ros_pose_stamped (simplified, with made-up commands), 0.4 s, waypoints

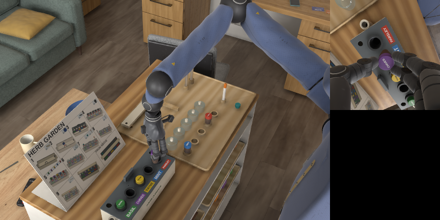R 702 40 199, -1 -1 -100, -83 56 0, 23, tips 0 -23 176, 15 22 178, -15 21 178. Base. Camera 131 930 1407, 37 -63 -68, -86 -51 0
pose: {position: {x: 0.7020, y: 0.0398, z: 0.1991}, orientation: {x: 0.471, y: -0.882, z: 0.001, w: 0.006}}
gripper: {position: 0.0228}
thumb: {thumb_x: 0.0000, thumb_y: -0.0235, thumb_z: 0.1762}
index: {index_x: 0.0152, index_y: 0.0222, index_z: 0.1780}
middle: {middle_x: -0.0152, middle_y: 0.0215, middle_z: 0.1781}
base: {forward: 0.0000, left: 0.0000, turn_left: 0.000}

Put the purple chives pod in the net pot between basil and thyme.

pose: {position: {x: 0.7158, y: 0.1996, z: 0.1870}, orientation: {x: 0.471, y: -0.882, z: -0.001, w: 0.002}}
gripper: {position: 0.0086}
thumb: {thumb_x: 0.0000, thumb_y: -0.0147, thumb_z: 0.1735}
index: {index_x: 0.0152, index_y: 0.0148, index_z: 0.1760}
middle: {middle_x: -0.0152, middle_y: 0.0149, middle_z: 0.1763}
